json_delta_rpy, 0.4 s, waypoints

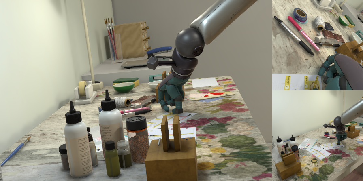R 372 602 -3, -2 -1 -100, 91 41 -2, 18, tips 17 24 106, 17 70 108, 6 43 74, -10 40 66, -22 39 60. Camera -756 688 300, 98 1 -19, -1 -99 -12

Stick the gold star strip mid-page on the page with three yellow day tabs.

{"arm": {"position": {"x": -0.2, "y": 1.0, "z": -3.1}, "grip": 0.18, "thumb": {"thumb_x": -0.1, "thumb_y": 0.6, "thumb_z": -0.4}, "index": {"index_x": 0.0, "index_y": 0.2, "index_z": 0.1}, "middle": {"middle_x": 0.0, "middle_y": 0.0, "middle_z": 0.1}, "ring": {"ring_x": 0.0, "ring_y": 0.0, "ring_z": 0.1}, "little": {"little_x": 0.2, "little_y": 0.0, "little_z": 0.1}}}
